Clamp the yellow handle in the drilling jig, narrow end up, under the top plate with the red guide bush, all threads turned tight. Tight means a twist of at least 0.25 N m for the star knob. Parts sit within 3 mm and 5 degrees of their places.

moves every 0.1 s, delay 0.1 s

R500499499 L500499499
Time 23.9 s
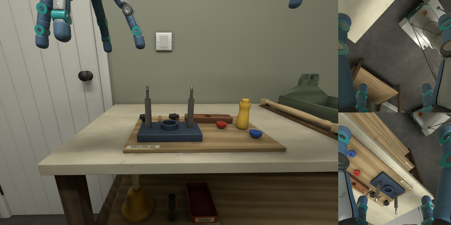C517 R549477299500600500400500495126t500427623i572500623m500572623r428500623e608417257 L469492313499600500600501505126t500573623i573500623m500427623r427500623e405456286

B505500502
B516500507
R500499502 B530500514
B543501520
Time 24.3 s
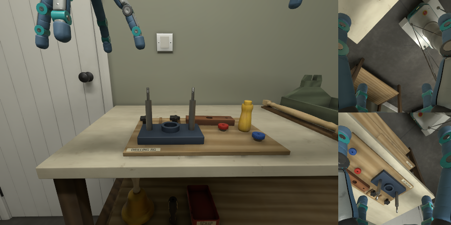C517 R549477299500600501400500495126t500427623i572500623m500572623r428500623e608418257 L469492313499600501600501505126t500573623i573500623m500427623r427500623e405456286

B551501525
B553501525
B550502520
B542503514
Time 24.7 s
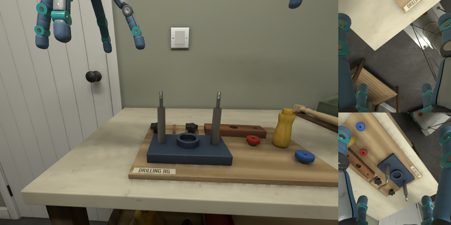C517 R549477299500600500400500495126t500427623i572500623m500572623r428500623e609417253 L469492313499600500600501505126t500573623i573500623m500427623r427500623e405456284

B530503506
B516504496
hold
hold
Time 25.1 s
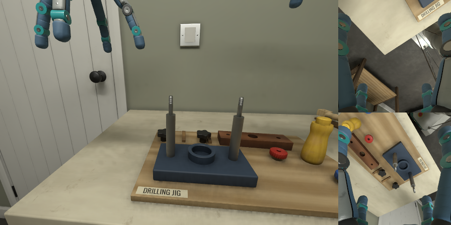C517 R549477298500600500400500495126t500427623i572500623m500572623r428500623e608417257 L469492313499600500600501505126t500573623i573500623m500427623r427500623e404456285

hold
hold
hold
hold
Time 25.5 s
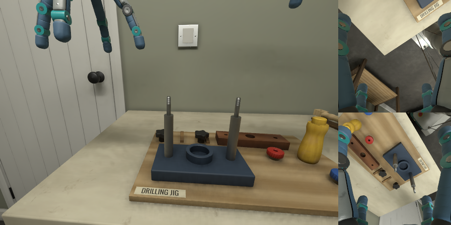C517 R549477299500600500400500495126t500427623i572500623m500572623r428500623e608417257 L469492313499600500600501505126t500573623i573500623m500427623r427500623e405456286

hold
hold
hold
R507509505500495500500t500507500i494500500m500494500r506500500 B500500500
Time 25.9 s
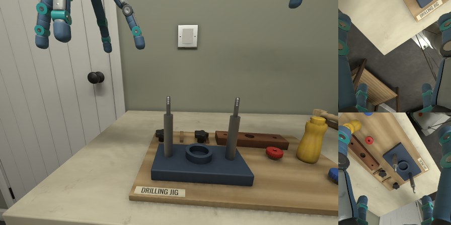C517 R549477299500600500400500495126t500427623i572500623m500572623r428500623e608417257 L469492313499600500600501505126t500573623i573500623m500427623r427500623e405456286

R515520511500490500500t500512500i488500500m500488500r512500500
R521529517500487500500t500511500i489500500m500489500r511500500
R524533520500484500500t500509499i490500499m500490499r510500499
R525535521500483500500t500506500i490500500m500490500r510500500
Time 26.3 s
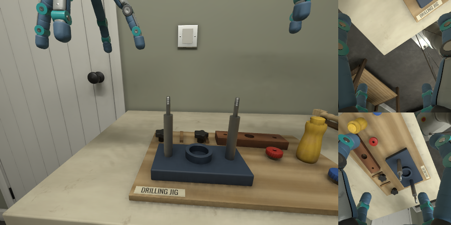C517 R556487305500600500402500479108t500439623i561500624m500561624r439500624e611422260 L469492313499600500600501505126t500573623i573500623m500427623r427500623e405456286

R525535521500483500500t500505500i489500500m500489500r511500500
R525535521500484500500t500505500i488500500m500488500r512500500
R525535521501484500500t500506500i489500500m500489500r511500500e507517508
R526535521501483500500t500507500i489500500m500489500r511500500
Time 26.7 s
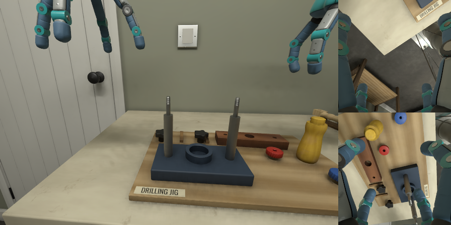C517 R567504314500600499411499455089t500446623i549500623m500549623r451500623e617431264 L469492313499600500600501505126t500573623i573500623m500427623r427500623e405456286

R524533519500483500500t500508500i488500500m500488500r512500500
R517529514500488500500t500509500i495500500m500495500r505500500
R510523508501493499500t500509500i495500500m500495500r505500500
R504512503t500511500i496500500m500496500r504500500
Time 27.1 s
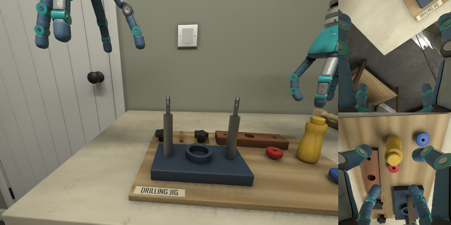C517 R576518321500600499422499438069t500456623i538500623m500538623r462500623e619439268 L469492313499600500600501505126t500573623i573500623m500427623r427500623e405456286

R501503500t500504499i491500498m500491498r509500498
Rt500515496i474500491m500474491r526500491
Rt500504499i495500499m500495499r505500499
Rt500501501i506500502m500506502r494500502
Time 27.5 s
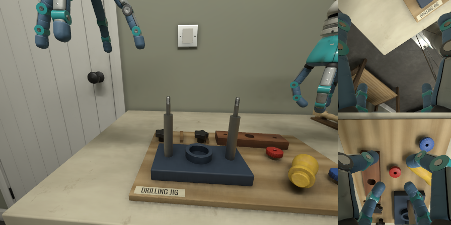C517 R577520322500600500423500436042t500468621i523500620m500523620r477500620e619441269 L469492313499600500600501505126t500573623i573500623m500427623r427500623e405456286

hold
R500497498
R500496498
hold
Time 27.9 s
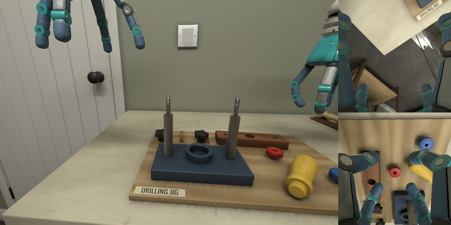C517 R577520322500600500423500436054t500465623i533500623m500533623r467500623e619440269 L469492313499600500600501505126t500573623i573500623m500427623r427500623e405456286

hold
hold
R496499496500488500500t500496500i505500500m500505500r495500500
R493500493501474499500
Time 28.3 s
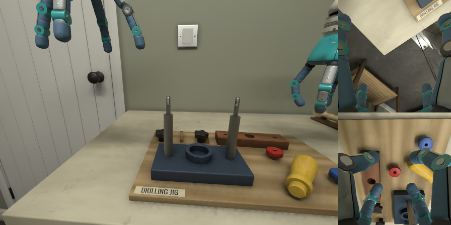C517 R576520322500600500424500435055t500465623i534500623m500534623r466500623e619440269 L469492313499600500600501505126t500573623i573500623m500427623r427500623e405456286

R490501490502464498500e499499500
R489502487501457497500e498498501
R488503487501454496500e498500502
R488504488501453496500e498501503
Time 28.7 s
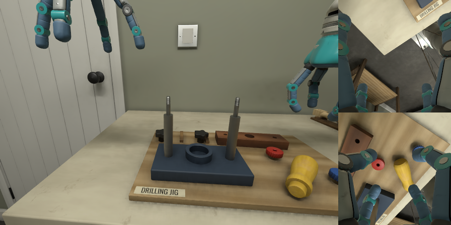C517 R572521317503600503473504404063t500462623i539500623m500539623r461500623e619440269 L469492313499600500600501505126t500573623i573500623m500427623r427500623e405456286

R488504488500453495500e497501504
R488504488499453495500e496501505
R489505488498453495500e496502505
R489505488498453494500e496501505
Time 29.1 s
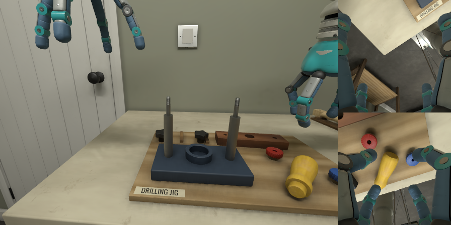C517 R567523312507600507544503410064t500462623i539500623m500539623r461500623e617441271 L469492313499600500600501505126t500573623i573500623m500427623r427500623e405456286

R490505489499453494500e493501506
R490505490498453494500
R491506490497453493500
R492507491497454492500
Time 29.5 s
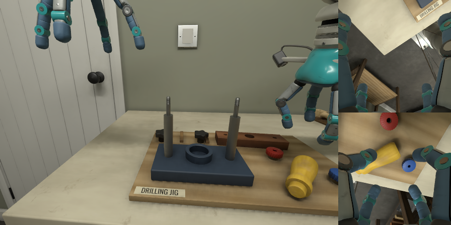C517 R562526308510599511592494461064t500462623i539500623m500539623r461500623e615441273 L469492313499600500600501505126t500573623i573500623m500427623r427500623e405456286

R492506492496454492500e490501508
R492506492496454491500e489499508
R493506492496454491500e489501508
R494507493495454491500e492501507
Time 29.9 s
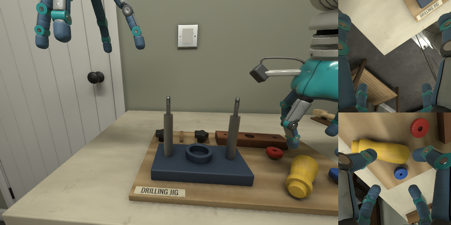C517 R558530305514598515593482531064t500462623i539500623m500539623r461500623e611442277 L469492313499600500600501505126t500573623i573500623m500427623r427500623e405456286

R496507495494454490500e490501507
R496506496494454489500e491500507
R496505496494455489500e491501507
R498505496494458490500e492500505
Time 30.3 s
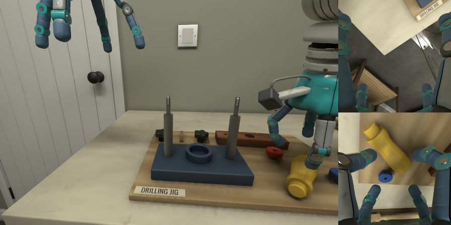C517 R556533303518597518548475584064t500462623i539500623m500539623r461500623e607442280 L469492313499600500600501505126t500573623i573500623m500427623r427500623e405456286

R499504498495466491500
R500502499496476493500
R500501499497488497500
R500500499499496499500
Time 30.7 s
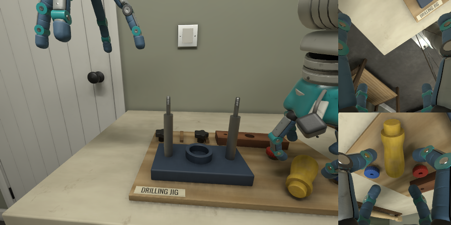C517 R556535302520596520502479598064t500462623i539500623m500539623r461500623e604442282 L469492313499600500600501505126t500573623i573500623m500427623r427500623e405456286

hold
hold
R499503498
R499509497
